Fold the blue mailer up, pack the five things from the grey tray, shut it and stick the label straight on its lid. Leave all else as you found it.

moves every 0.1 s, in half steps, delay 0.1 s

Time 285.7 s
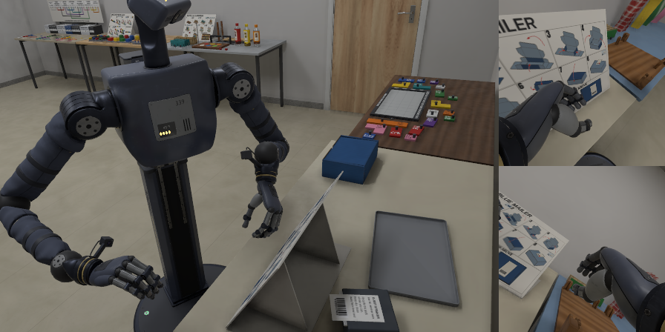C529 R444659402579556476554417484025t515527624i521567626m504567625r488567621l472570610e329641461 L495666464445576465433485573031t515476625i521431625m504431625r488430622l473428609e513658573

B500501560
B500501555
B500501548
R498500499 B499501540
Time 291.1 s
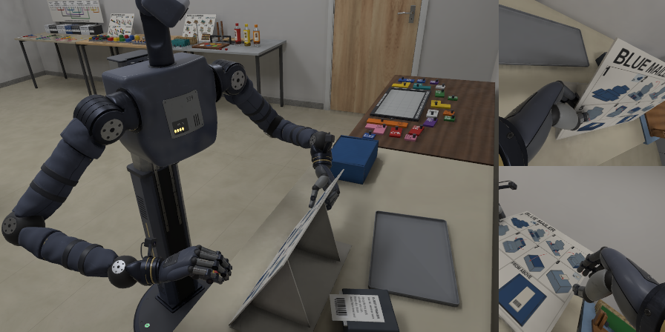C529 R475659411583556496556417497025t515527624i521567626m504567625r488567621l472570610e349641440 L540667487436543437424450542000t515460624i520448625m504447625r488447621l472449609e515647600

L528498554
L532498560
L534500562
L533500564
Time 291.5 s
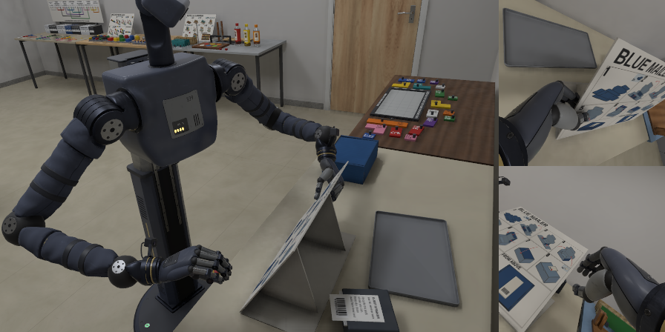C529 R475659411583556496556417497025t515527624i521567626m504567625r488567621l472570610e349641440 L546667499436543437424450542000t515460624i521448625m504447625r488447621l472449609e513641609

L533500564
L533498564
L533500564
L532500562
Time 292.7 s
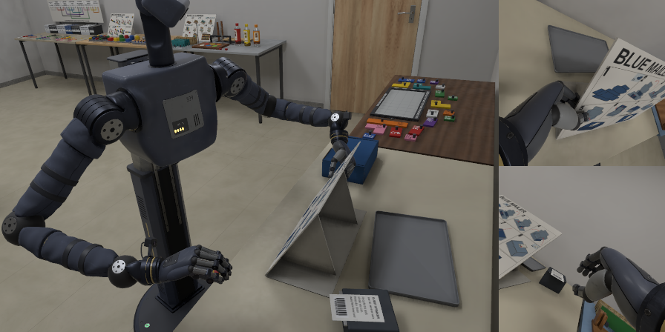C529 R475659411583556496556417497025t515527624i521567626m504567625r488567621l472570610e349641440 L561667527436543437424450542000t515460624i521448625m504447625r488447621l473449609e509634618

hold
R504502499
R535516494
R568530489500502500500
R583534487500504500500
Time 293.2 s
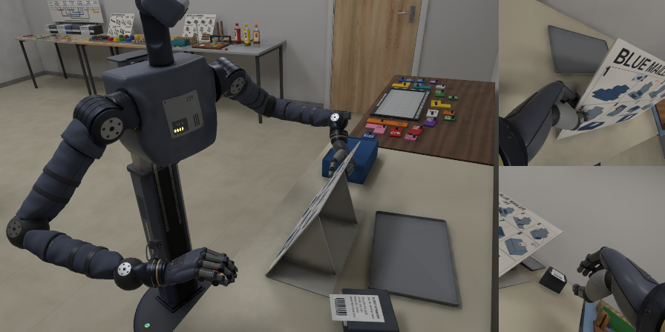C529 R482662410583556495556417497025t515527624i521567626m504567625r488567621l472570610e356645438 L561667528436543437424450542000t515460624i521448625m504447625r488447621l473449609e509634618

R584534485
R583534487
R583536489500502500500
R584536492
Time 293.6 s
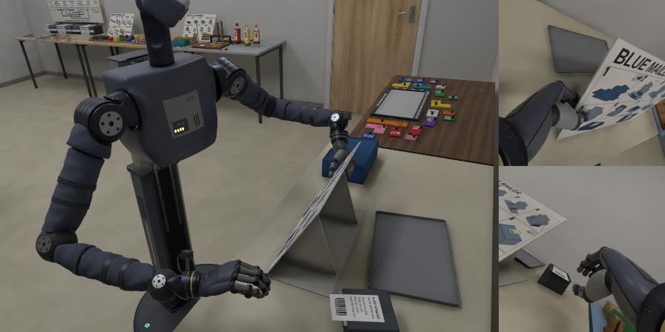C529 R498669407583556494556417496025t515527624i521567626m504567625r488567621l472570610e369651435 L561667527436543437424450542000t515460624i521448625m504447625r488447621l473449609e509634618

R581532495
R562524496
R539516497 Lr500501500l502502499
R517506499
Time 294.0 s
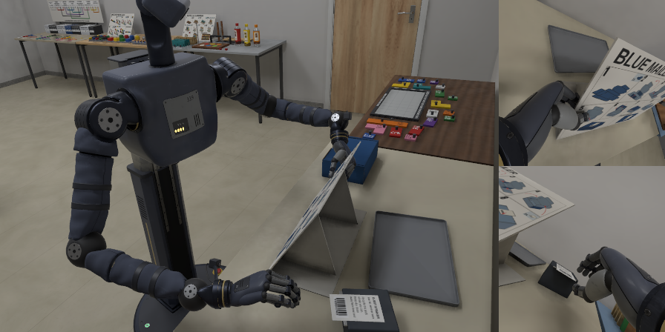C529 R515676406583556494556417496025t515527624i521567626m504567625r488567621l472570610e389657435 L561667527436543437424450542000t515460624i521448625m504447625r488447621l473449609e509634618

R504502499
hold
hold
hold
hold
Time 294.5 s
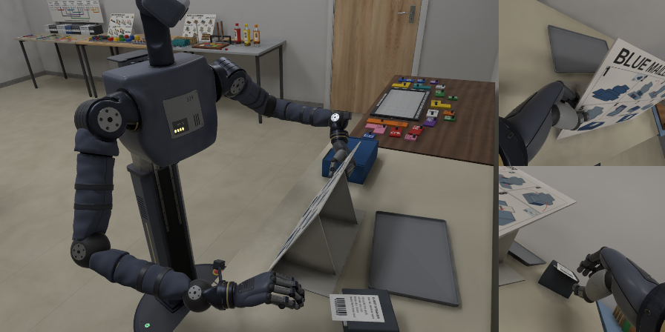C529 R515676406583556494556417496025t515527624i521567626m504567625r488567621l472570610e390657435 L561667527436543437424450542000t515460624i521448625m504447625r488447622l473449609e509634618

hold
R499498498
hold
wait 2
R523512501
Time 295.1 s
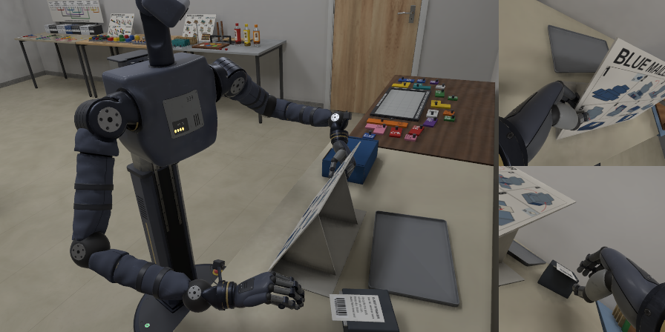C529 R515676405583556494556417496025t515527624i521567626m504567625r488567621l472570610e389657435 L561667527436543437424450542000t515460624i521448625m504447625r488447622l473449609e509634618

R546522499
R557524498
R557518498
R555510498
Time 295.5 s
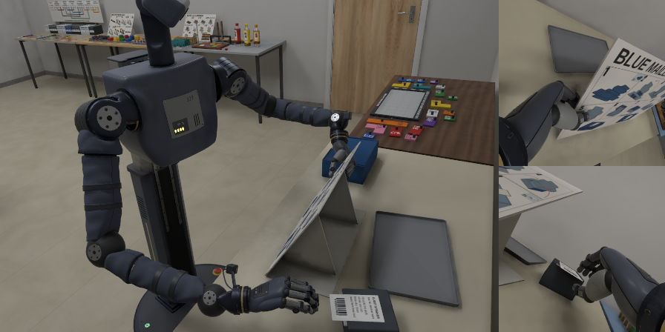C529 R527681405583556494556417496025t515527624i521567626m504567625r488567621l472570610e402658436 L561667527436543437424450542000t515460624i521448625m504447625r488447622l473449609e509634618

R554504495500502500500 Lt503481493m500503499r500502499l501501499
R543502496
R528500498
R513500500
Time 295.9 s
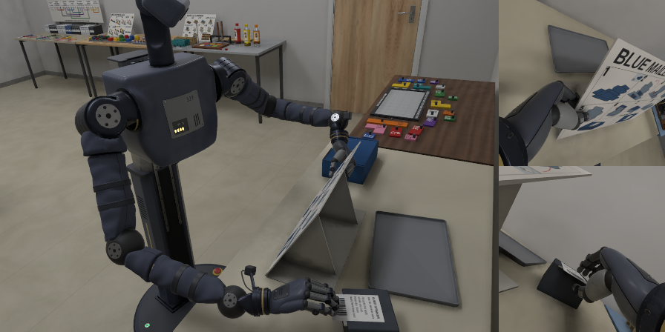C529 R536681404583556493556417495025t515527624i521567626m504567625r488567621l472570610e411658437 L561667527436543437424450542000t516460624i521447625m504447625r488447621l473449609e509634618

hold
hold
Rt500504500i500495500m500495500r500496500l500495500
Rt500505500i500494500
Ri500494500m500494500r500495500l501494499 Li499511495m500504498l501500500
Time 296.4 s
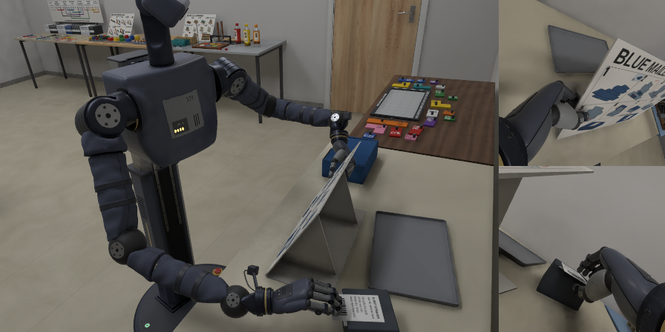C529 R537681404583556493556417495021t515528624i521564626m504564626r488565621l472567610e413657437 L561667527436543437424450542000t516460624i521447625m504447625r488447621l473449609e509634618

Rt500504500i500494500m500494500r500495500l501493499
Rt500504500i500494500m500495500r500495500l500494500
Rt500504500i500494500m500494500r500495500l500496500
Rt500504500i500494500m500494500r500495500l500496500
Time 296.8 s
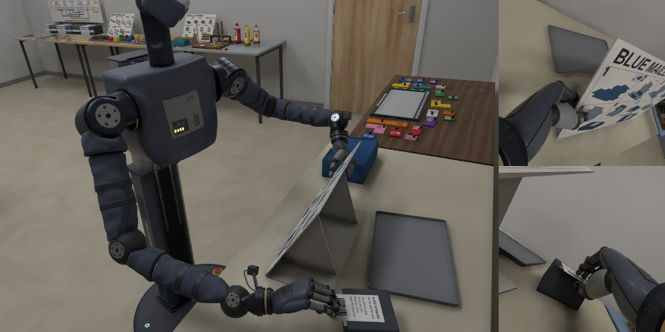C529 R536681404583556493556417495010t515533624i521558626m504558626r488560621l473560609e413657437 L561667527436543437424450542000t516460624i520447625m504447625r488447621l473448609e509634618

Rt500504500i500494499m500494499r500495500l500495500
Rt500504500i500496499r500495500l500495500
Rt500506500m500499500r500496500
Rt501506498i500497499m500498499r500493500l500494500
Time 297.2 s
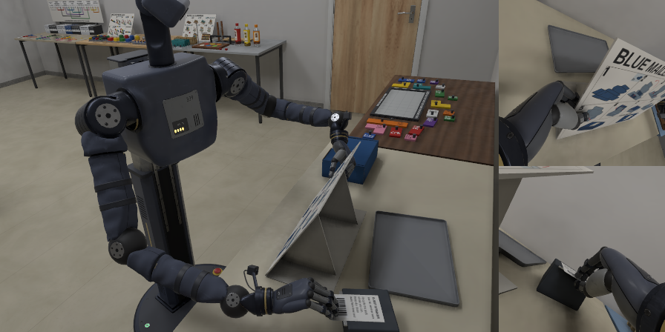C529 R536681404583556493556417495002t515535625i521552626m504553626r488553622l472554609e413657437 L561667527436543437424450542000t516460624i520447625m504447625r488447621l473448609e509634618

Rt501514495i499492497m500496498 Ll499500500
Rt502521491i499488495m500493496
Rt503523490i499488495r501496498
Rt503524490m501492496r501496498
